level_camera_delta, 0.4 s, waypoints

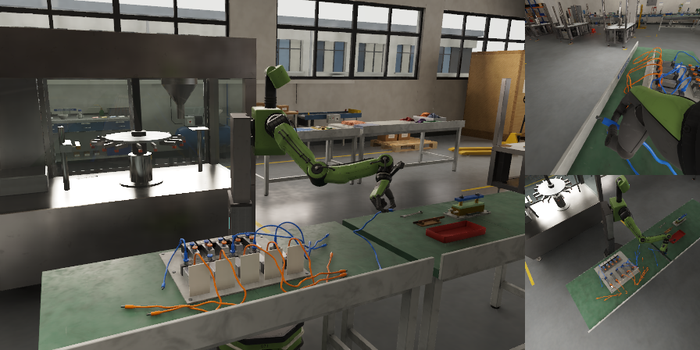R 517 550 1604, 37 84 -40, -85 13 -52, 0, tips 17 36 106, 19 56 108, 7 45 63, -10 44 55. Base. Camera 1629, 0 24 97, 100 -1 0

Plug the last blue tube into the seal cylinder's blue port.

R524422494494484494501t504523484i506478482m500500500r500500500 B500500500
